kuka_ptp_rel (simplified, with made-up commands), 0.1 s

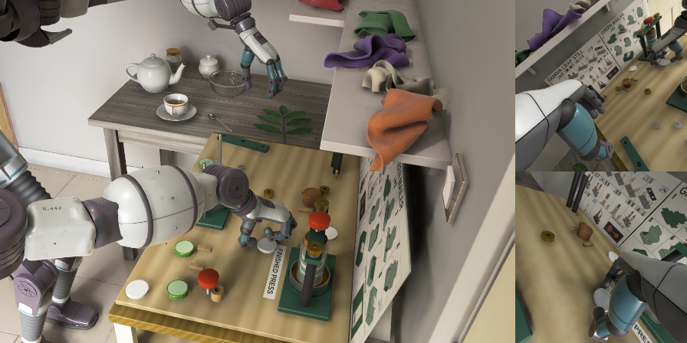R joints 96 41 -88 95 54 -46 33, 800 -77 21, 1 1 -100, 85 53 2, 31, tips 24 22 135, 24 93 137, 8 54 93. L joints 97 77 -69 120 70 -60 28, 667 343 231, 2 0 -100, -95 31 -2, 63, tips 21 -16 153, 34 -100 155, 9 -99 155. Torso joints 451. Base. Camera 936 -907 841, -16 80 -58, 97 24 6

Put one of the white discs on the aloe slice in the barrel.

R: PTP_REL {A1 -0.11, A2 0.00, A3 -0.01, A4 -0.04, A5 -0.10, A6 0.08, A7 0.01}
R: GRIP(31.2)
L: GRIP(62.9)
